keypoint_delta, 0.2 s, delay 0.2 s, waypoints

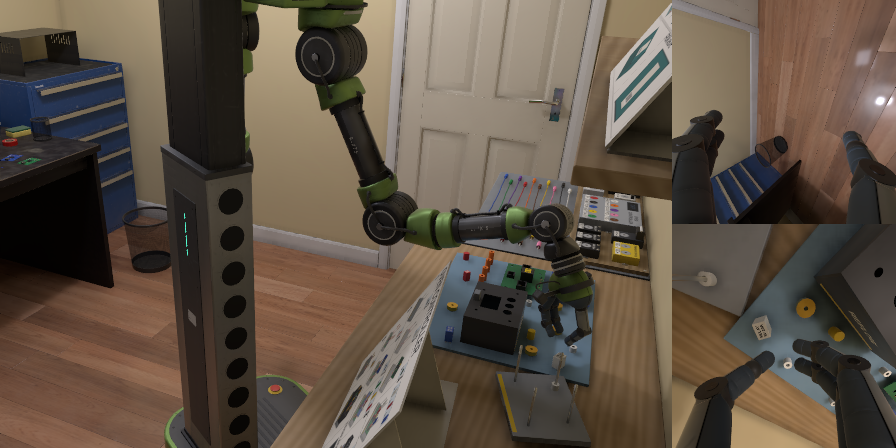R 481 700 1053, 7 99 9, -46 -5 89, 20, tips 0 -19 145, 12 18 146, -12 18 146. L -416 854 2118, 18 74 65, -26 67 -69, 126, tips 0 75 145, 12 -74 147, -12 -74 147. Base. Camera 1620, 1 41 91, 100 -3 0

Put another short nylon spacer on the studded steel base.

R521510599497500507499500497t500500500i500500500m500499500 L500499500500501499500502500 B500500501
